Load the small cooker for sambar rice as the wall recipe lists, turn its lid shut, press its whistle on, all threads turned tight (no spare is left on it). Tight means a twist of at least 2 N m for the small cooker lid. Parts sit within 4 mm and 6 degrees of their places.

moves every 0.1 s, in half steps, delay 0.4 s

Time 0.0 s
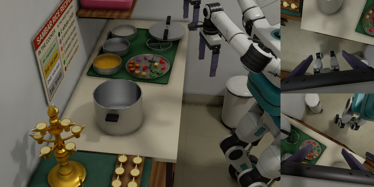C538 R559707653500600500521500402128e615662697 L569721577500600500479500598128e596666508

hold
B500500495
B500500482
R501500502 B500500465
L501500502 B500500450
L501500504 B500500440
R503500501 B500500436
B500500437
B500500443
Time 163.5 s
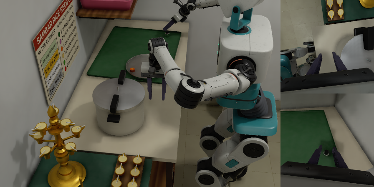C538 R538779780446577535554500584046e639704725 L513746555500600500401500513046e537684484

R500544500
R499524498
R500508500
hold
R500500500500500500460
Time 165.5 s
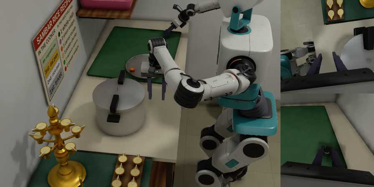C538 R537786778446577535554500584028e636706725 L513746555500600500401500514046e537684484

R460468383498474501500e501504502
R460472383498472501500e493504504
R461476380498472501500
R461480380500472500500
R461480380500472500500
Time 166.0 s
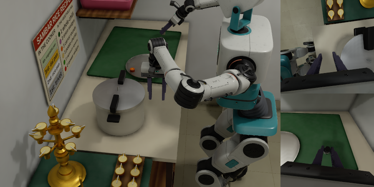C538 R528771752442577526541500591028e641703724 L513746555500600500401500513046e537684484

R463480379498472501500
R463478379498472501500
R463478379500470500500e445502505 Le500498500
R463480379500470500500e437498506
R464478381498472501500
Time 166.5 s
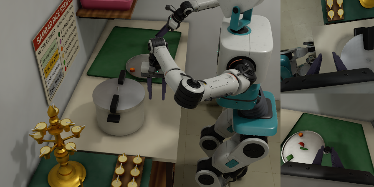C538 R518765718437577510515500599028e635705726 L513746555500600500401500513046e537684484

R464480381498472501500
R464478381500472500500
R465478379500472500500
R466478381498472501500
R464478383499472503500e411494472
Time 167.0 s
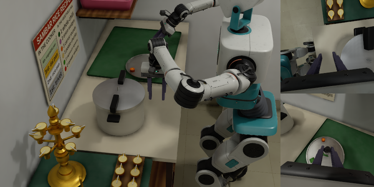C538 R508759685437577492488500599028e618706727 L513746555500600500401500513046e537684484

R464476381499474503500e412488468
R466474381500474500500
R466474383500474500500
R466474383498476501500
R467474385498476501500
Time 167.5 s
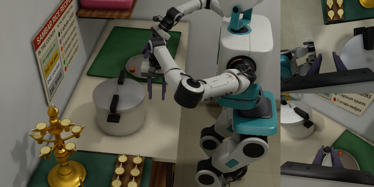C538 R498753651441577475461500592028e594707722 L513746555500600500401500513046e537684484

R465472385501476502500e425482430
R465472385501480502500
R465472385499486503500
R466470387498492501500
R464470388
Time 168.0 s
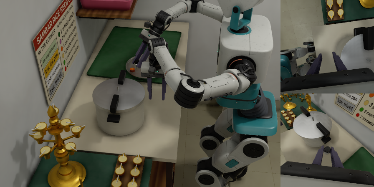C538 R488746619449577462440501580028e569704707 L513746555500600500401500513046e537684484

R466472395
R478482433
R491494478
R496498501499500503500
R501500502
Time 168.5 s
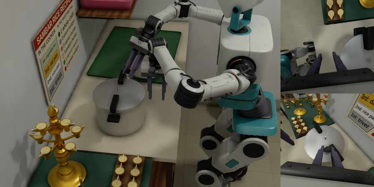C538 R479738586453577457433501574028e551699681 L513746555500600500401500513046e537684484

hold
R500500500
hold
hold
R483502487
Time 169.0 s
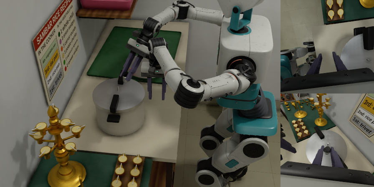C538 R477737581452577457433500574028e548698673 L513746555500600500401500514046e537684484

R466504473
R460506469
R464506472
R477510480
R489516491
R496522499
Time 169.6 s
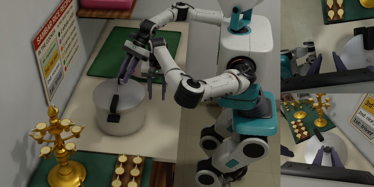C538 R472738577453577457433500574028e546698668 L513746555500600500401500513046e537684484

R500524500
R500526500
R500528500
R500526500
R500526500
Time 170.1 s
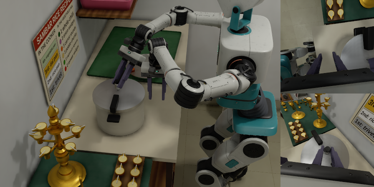C538 R467742573452577457433500574028e545700662 L513746555500600500401500514046e537684484

R500536500
R500544500
hold
R500544500
hold
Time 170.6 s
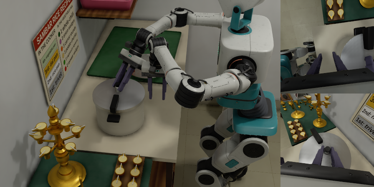C538 R468746573451575456433500574028e545703663 L514746555500600500401500514046e537684484

hold
R500532500
R500522500
R500512500
R500502500
R500496500
